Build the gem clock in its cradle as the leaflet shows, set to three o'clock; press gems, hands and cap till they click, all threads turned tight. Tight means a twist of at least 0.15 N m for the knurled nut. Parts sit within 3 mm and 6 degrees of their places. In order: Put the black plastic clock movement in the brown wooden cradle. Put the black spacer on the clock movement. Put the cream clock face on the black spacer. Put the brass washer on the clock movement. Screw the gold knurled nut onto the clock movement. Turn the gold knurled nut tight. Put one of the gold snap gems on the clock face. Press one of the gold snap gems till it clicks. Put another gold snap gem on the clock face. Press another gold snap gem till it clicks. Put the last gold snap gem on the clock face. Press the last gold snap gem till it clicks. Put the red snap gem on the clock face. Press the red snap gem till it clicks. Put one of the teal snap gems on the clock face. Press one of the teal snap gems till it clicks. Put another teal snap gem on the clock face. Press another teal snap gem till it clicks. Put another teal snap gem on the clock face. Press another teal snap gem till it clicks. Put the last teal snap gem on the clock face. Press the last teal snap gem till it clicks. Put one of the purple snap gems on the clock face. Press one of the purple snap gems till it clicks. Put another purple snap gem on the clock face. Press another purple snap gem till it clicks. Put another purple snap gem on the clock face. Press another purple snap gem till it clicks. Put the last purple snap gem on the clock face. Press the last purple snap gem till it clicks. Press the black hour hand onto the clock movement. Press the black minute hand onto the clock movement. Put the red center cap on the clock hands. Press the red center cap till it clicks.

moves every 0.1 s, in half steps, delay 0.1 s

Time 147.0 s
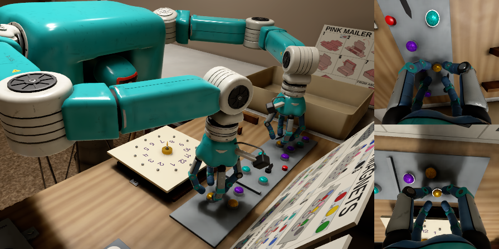C527 R518595364500600500401500488031t500478623i522500623m500522623r478500623e451544337 L571596424500600500400500509033t500523624i523500623m500477623r477500623e559538495

R497514501
R497514501
R499512502
R499506502
hold
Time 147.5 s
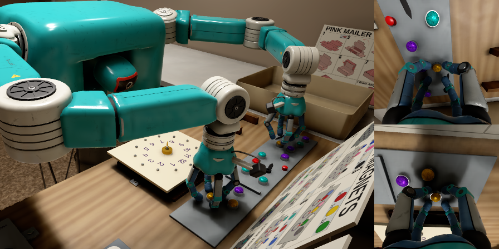C527 R517599364500600500401500488031t500478623i522500623m500522623r478500623e450546336 L571596424500600500400500509033t500523624i523500623m500477623r477500623e559538495

hold
R499504502t500505500i495500500m500495500r504500500
hold
R499506502r505500500
Rt500505500i494500500m500494500r505500500
Rm500494499r504500500
Rt500502499i495500498m500495498r503500499
